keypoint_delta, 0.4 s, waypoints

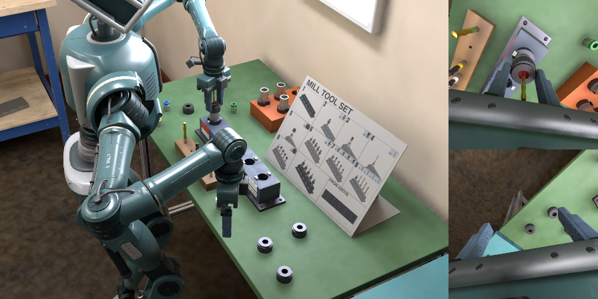R 10 985 1016, 0 100 -1, 8 1 100, 110. L -33 1055 1602, 0 100 0, 67 -1 74, 42. Base. Camera 2014, 0 61 79, 100 0 0

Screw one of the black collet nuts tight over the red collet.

R500500500 L499500499464500531534500470
